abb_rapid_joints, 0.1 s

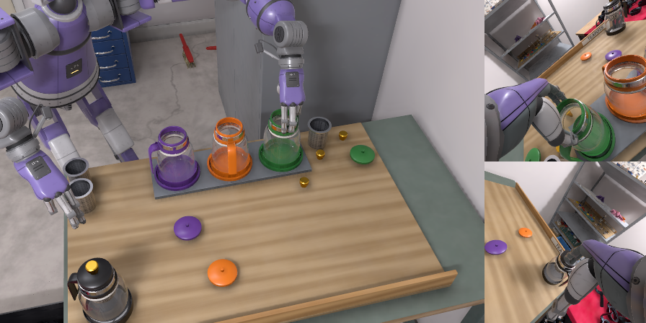R joints 118 71 -74 112 71 -77 42, 530 -298 248, 0 0 -100, 100 0 0, 96, tips 15 -10 124, 24 104 125, 6 104 125, -10 40 66. L joints 129 58 -104 76 113 -52 -27, 612 307 172, -1 0 -100, -78 62 0, 67, tips 14 -8 124, 24 -91 125, 6 -89 125, -10 -43 55. Torso joints 399. Base. Camera 1281 -475 1125, -49 46 -74, 68 73 0
T_ROB_R: MoveAbsJ [117.9,70.8,-73.6,112.3,71.2,-76.7,42.2], vmax, fine, tool0;
T_ROB_R: g_MoveTo 96.0;
T_ROB_R: Set_thumb [15.2,-9.9,123.7];
T_ROB_R: Set_index [24.3,104.0,124.9];
T_ROB_R: Set_middle [6.3,103.8,125.4];
T_ROB_R: Set_ring [-10.3,40.1,65.8];
T_ROB_L: MoveAbsJ [128.5,58.1,-104.2,76.3,112.8,-52.0,-27.5], vmax, fine, tool0;
T_ROB_L: g_MoveTo 66.7;
T_ROB_L: Set_thumb [14.1,-7.9,124.2];
T_ROB_L: Set_index [24.0,-90.6,125.1];
T_ROB_L: Set_middle [6.2,-88.7,124.9];
T_ROB_L: Set_ring [-9.9,-43.2,55.3];
Set_torso [399.2];
Set_base [0.0,0.0,0.0];

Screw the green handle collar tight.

T_ROB_R: MoveAbsJ [117.9,70.5,-73.6,112.1,71.2,-76.8,42.1], vmax, fine, tool0;
T_ROB_R: Set_thumb [15.3,-10.1,124.1];
T_ROB_R: Set_index [24.3,104.1,125.2];
T_ROB_R: Set_middle [6.3,103.6,125.4];
T_ROB_R: Set_ring [-10.3,39.8,65.5];
T_ROB_L: MoveAbsJ [121.7,51.5,-96.2,59.9,124.8,-66.8,-59.4], vmax, fine, tool0;
T_ROB_L: g_MoveTo 52.2;
T_ROB_L: Set_thumb [20.4,-63.6,104.7];
T_ROB_L: Set_index [20.5,-55.9,120.2];
T_ROB_L: Set_middle [5.9,-60.5,118.1];
T_ROB_L: Set_ring [-9.8,-43.2,55.3];
Set_base [0.0,0.3,0.0];
